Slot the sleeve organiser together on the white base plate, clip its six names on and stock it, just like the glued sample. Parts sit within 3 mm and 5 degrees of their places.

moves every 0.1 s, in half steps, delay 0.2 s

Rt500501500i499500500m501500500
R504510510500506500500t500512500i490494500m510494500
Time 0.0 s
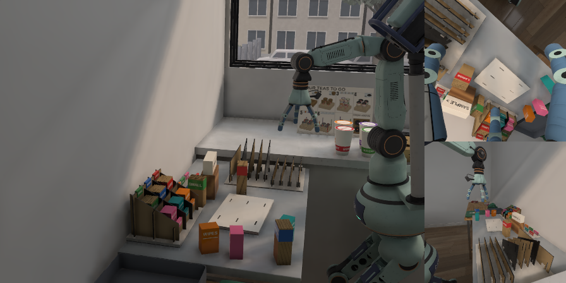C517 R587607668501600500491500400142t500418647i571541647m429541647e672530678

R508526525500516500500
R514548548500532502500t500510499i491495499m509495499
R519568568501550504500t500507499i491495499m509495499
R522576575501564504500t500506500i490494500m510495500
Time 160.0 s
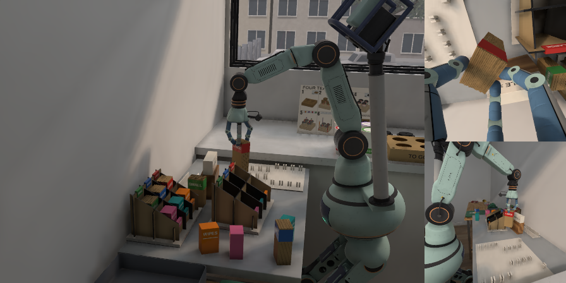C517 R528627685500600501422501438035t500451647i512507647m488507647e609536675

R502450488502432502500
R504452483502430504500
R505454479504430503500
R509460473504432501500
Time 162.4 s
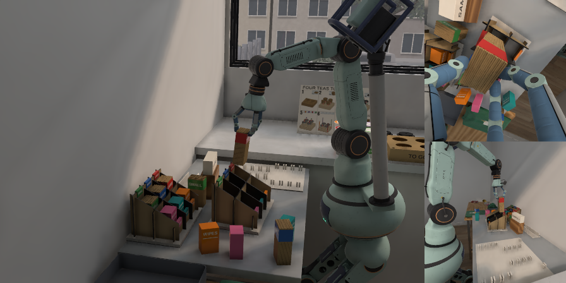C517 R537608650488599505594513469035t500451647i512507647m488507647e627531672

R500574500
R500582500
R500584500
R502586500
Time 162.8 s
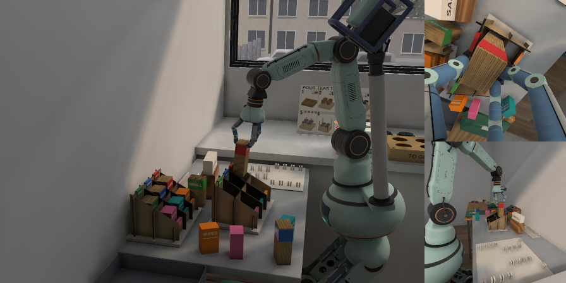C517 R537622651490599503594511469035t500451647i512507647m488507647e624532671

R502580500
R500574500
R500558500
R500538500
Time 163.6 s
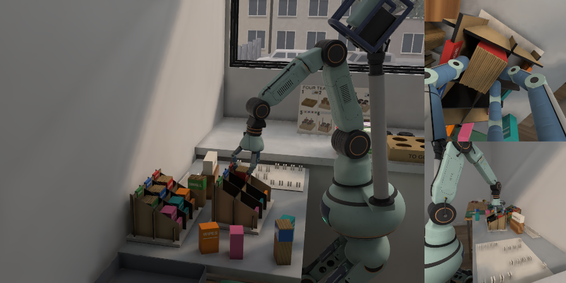C517 R537647651490599503594511469035t500451647i512507647m488507647e612535668

R500504500
R500508500
R500512500
R500512498
R500506498498500502500
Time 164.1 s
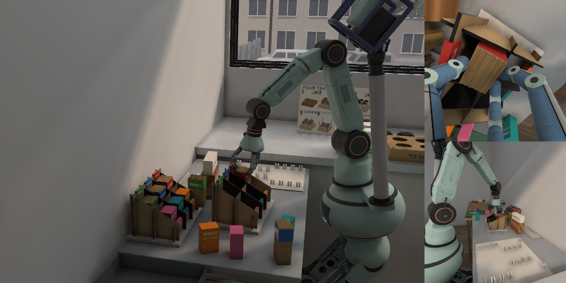C517 R537648651489599503594511469035t500451647i512507647m488507647e612535668

hold
hold
R500502500
Rt500501500i500500501m501500500
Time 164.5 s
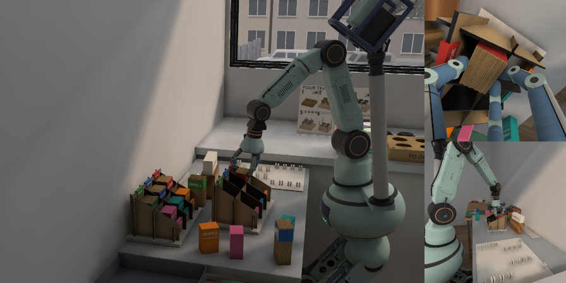C517 R537650650488599503594512469035t500451647i512507647m488507646e611535668

Rt500501500i500500501m501500500
R502502500t500499500i501500500m499500500
R504502499t500497500i503501499m497501500
R504494499t500497500i504501499m496501500
R502454498
R500422498i502501500m498501500
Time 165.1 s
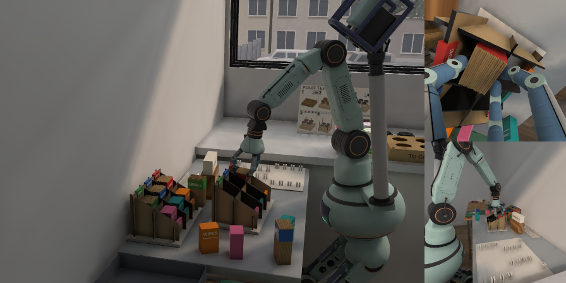C517 R538650650489599503594512469038t500448647i512508647m487508646e612535668

R500438500t500501500i506504500m494504500
Rt500504500i516509500m484509500
Rt500507500
Rt500509500
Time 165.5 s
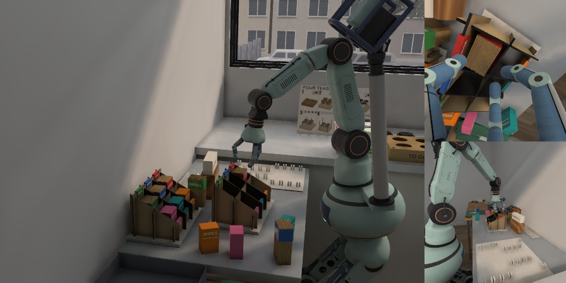C517 R538638650488599503594512469044t500447647i517509646m484509646e618533670

Rt500509500i504503500
Rt500509500
R500494500t500508500
R500482500
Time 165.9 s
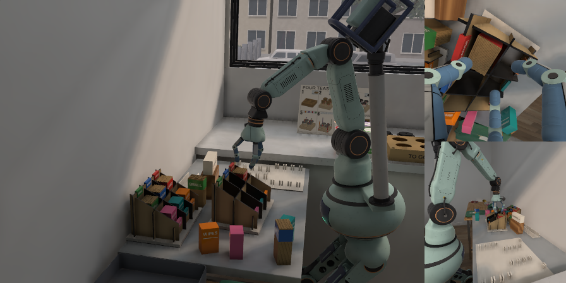C517 R538638650489599503594512469060t500456647i531517646m469517647e618533670

R500474500
hold
hold
hold
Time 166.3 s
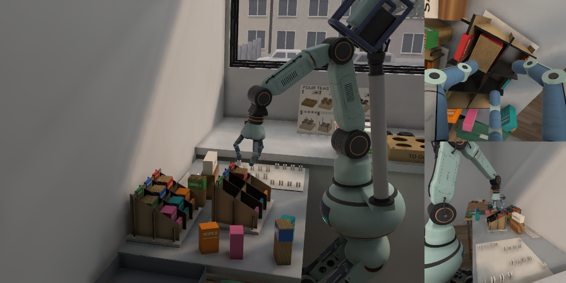C517 R538635650488599503594512469055t500464647i531518647m469518647e619532670

R500500500
hold
B499503507
B499509521
B499517538
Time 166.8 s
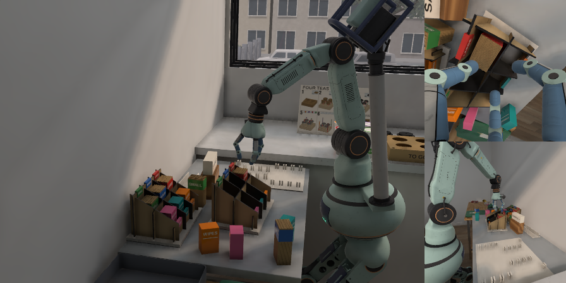C517 R538635650489599503594512469055t500464647i531518647m469518647e619532670

B498524553
B497528563
B497529567
B497528564
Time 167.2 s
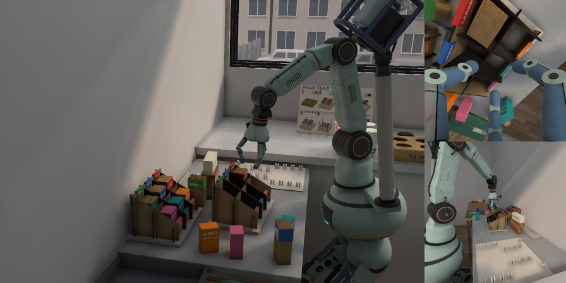C517 R540635638488599502596512476055t500464647i531518647m469518647e620532662

B498525557
B499520546
B499513529
B499506512
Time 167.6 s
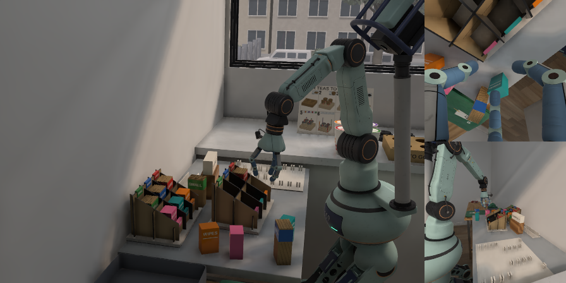C517 R551635605488599499599512498055t500464647i531518647m469518647e623532648

hold
hold
hold
hold
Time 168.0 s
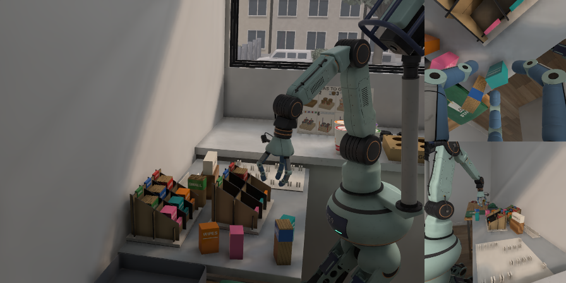C517 R555635596488599499599512503055t500464647i531518647m469518647e625532643

hold
R504504482
R507510459
R514518429500500498500
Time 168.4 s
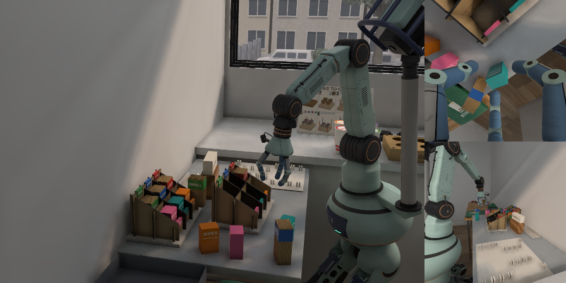C517 R555635597488599499599512503055t500464647i531518647m469518647e625532644

R519524404500502498500
R523528386500502498500
R522528382500502498500
R523528386499502496500
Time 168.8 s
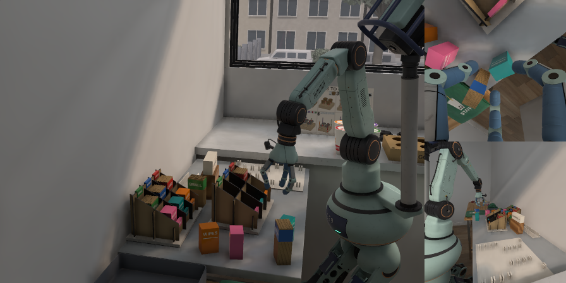C517 R557638583489599499599511502055t500464647i531518647m469518647e619535637

R522526394
R516520420
R510514445
R506506475
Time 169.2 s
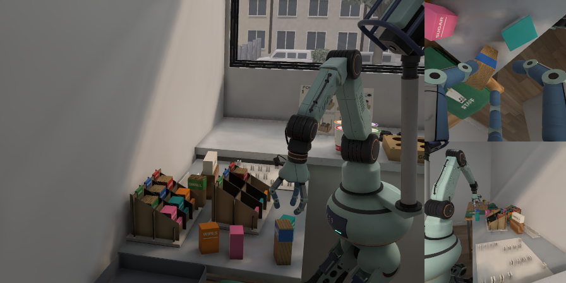C517 R562643562491600500600509501055t500464647i531518647m469518647e612541622

R502502492
hold
hold
hold
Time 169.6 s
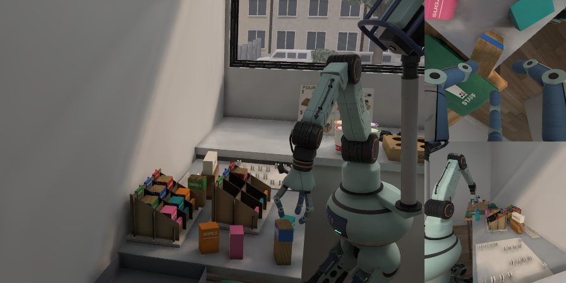C517 R564646551491600500600509501055t500464647i531518647m469518647e611544617

hold
R498498502
hold
hold
hold
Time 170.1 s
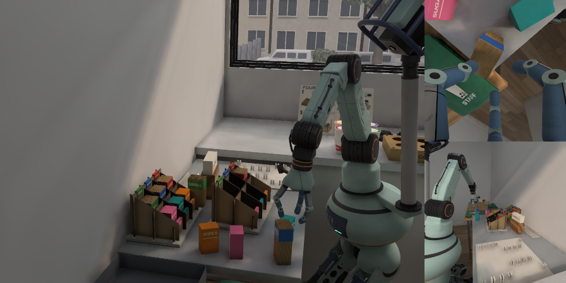C517 R564646552491600500600509501055t500464647i531518647m469518647e611544617

Rt500480500i494496502m506497502
hold
Rt500480499i494496502m506497502
Rt500491499i492496500m508496500
Ri491495499m509495499
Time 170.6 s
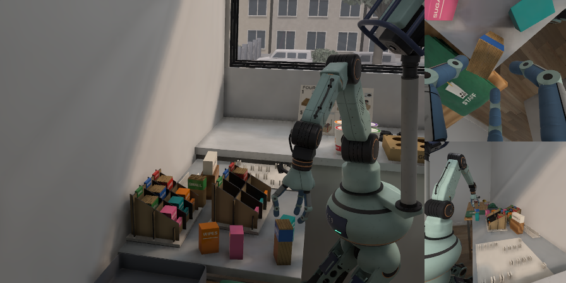C517 R563646552491600500600509501060t500447647i526515648m473515648e611544617

Ri490495499m509495499
Ri491495498m509495498
hold
Rm505497499
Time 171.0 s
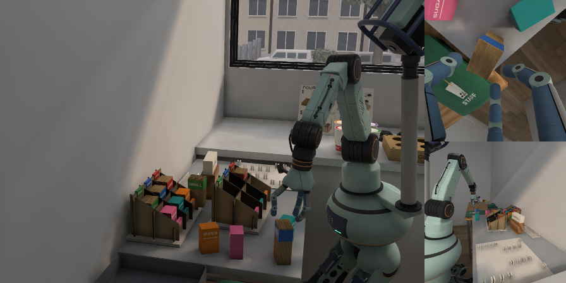C517 R563646552491600500600509501050t500441646i517510648m482510648e611544617

hold
Rm501499500
hold
R500502500
R500512500502496498500
R500522502504494499500
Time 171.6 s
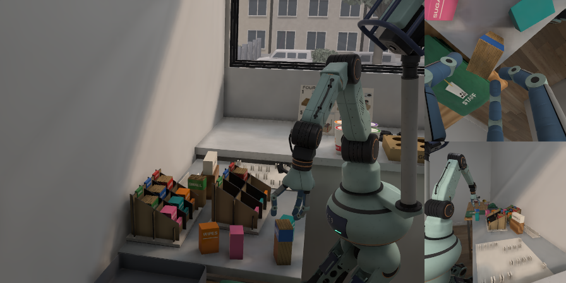C517 R563646552491600500600509501042t500441646i512507646m488507647e611544617

R500532500
R500536500500498500500
R498530500
R496520499
